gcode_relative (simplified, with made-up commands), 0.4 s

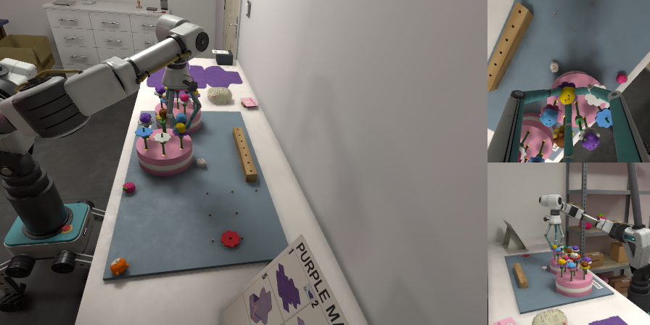R 617 -141 175, 0 0 -100, -100 -9 0, 29, tips 0 -22 198, 18 9 198, -19 10 198. Base. Camera 641 -926 652, 20 76 -62, 98 -18 11

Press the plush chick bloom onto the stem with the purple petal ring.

G91 G1 X-0.2 Y-0.1 Z5.3 A0.0 B0.0 C0.0 S14.4
M100 (thumb) 0.0 0.7 -0.8
M100 (index) -3.4 -2.3 -1.2
M100 (middle) 3.0 -2.7 -1.6
